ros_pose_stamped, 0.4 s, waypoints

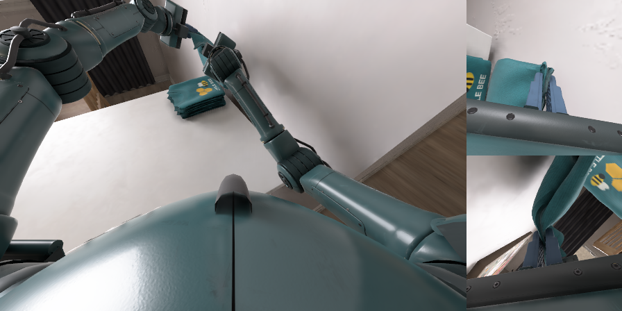R 697 65 999, 95 23 -22, -31 52 -80, 7. L 815 149 1017, 78 -45 -43, 24 -42 87, 8. Base. Head 0 54. Camera 102 0 1235, 58 0 -81, 0 -100 0
right_pose: {position: {x: 0.6971, y: 0.0652, z: 0.9994}, orientation: {x: -0.438, y: 0.647, z: -0.219, w: 0.584}}
right_gripper: {position: 0.0068}
left_pose: {position: {x: 0.8149, y: 0.1488, z: 1.0168}, orientation: {x: 0.778, y: 0.331, z: 0.323, w: 0.425}}
left_gripper: {position: 0.0078}
base: {forward: 0.0000, left: 0.0000, turn_left: 0.000}
head: {pan: 0.001, tilt: 0.948}

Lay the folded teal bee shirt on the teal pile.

right_pose: {position: {x: 0.6540, y: 0.1387, z: 0.9066}, orientation: {x: -0.558, y: 0.558, z: -0.297, w: 0.538}}
right_gripper: {position: 0.0055}
left_pose: {position: {x: 0.7677, y: 0.2287, z: 0.9168}, orientation: {x: 0.741, y: 0.336, z: 0.329, w: 0.479}}
left_gripper: {position: 0.0067}
base: {forward: -0.0001, left: 0.0001, turn_left: 0.000}
